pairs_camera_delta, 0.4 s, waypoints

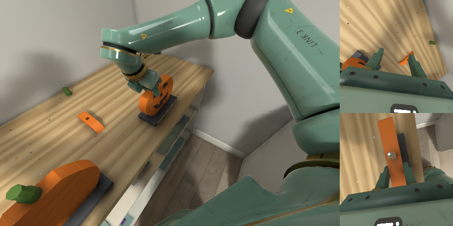R -66 -80 487, 21 31 93, 85 41 -33, 33. L -437 38 214, -19 38 90, -6 -92 37, 63. Base. Camera 459, 0 -63 -78

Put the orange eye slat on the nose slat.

R: position x=+0 y=+0 z=+0 rotation rx=+0.2 ry=-0.3 rz=-0.5 grip=+37 | L: position x=+0 y=+0 z=+0 rotation rx=-0.3 ry=+0.0 rz=+0.0
